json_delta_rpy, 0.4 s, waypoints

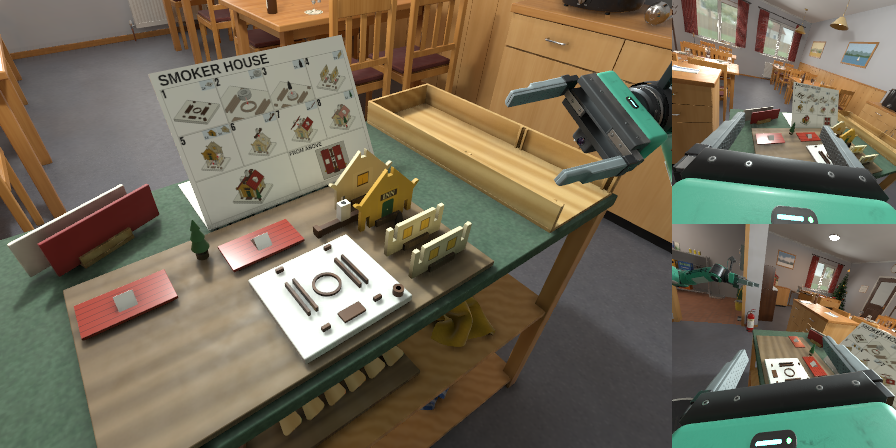R 363 -364 296, 53 84 -7, 80 -47 38, 110. L 513 219 317, 82 -57 -7, -57 -82 8, 110. Base. Camera 254 121 525, 51 -57 -64, -75 -66 -1

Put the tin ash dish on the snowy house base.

{"right": {"position": {"x": 46.1, "y": -8.8, "z": -71.7}, "rotation": {"roll": -13.3, "pitch": 19.7, "yaw": -0.6}}, "left": {"position": {"x": -0.2, "y": -0.8, "z": 0.3}, "rotation": {"roll": 0.0, "pitch": -0.1, "yaw": 0.0}}}
